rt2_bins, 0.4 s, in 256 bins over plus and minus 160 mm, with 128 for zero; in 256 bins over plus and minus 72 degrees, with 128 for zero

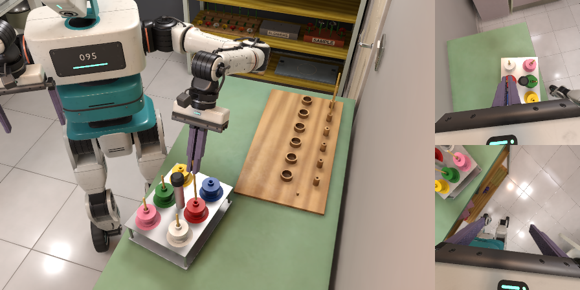R 341 -151 316, 0 0 -100, 0 -100 0, 128. L 551 236 275, 33 -23 -91, -57 -82 0, 5. Base. Camera 1232 155 1055, -68 14 -72, 21 98 -1

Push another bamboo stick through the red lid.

0 128 128 128 128 128 128 0 129 127 114 128 128 128 255 128 128 128
